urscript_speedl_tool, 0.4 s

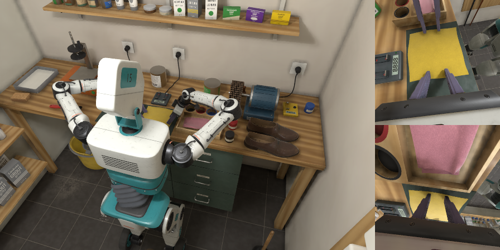R -133 1128 1139, -46 88 14, -29 0 -96, 45. L -307 1127 1191, 46 88 -14, -29 0 -96, 46. Base. Camera 1149, -2 72 69, 100 3 0

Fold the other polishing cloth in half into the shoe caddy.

speedl(in_tool([0.007, 0.000, 0.012, 0.00, -0.01, 0.00]), a=5) # right
rq_move(178) # right
speedl(in_tool([-0.006, 0.000, 0.012, 0.00, 0.00, 0.00]), a=5) # left
rq_move(205) # left
set_base([0.000, 0.000, 0.000])
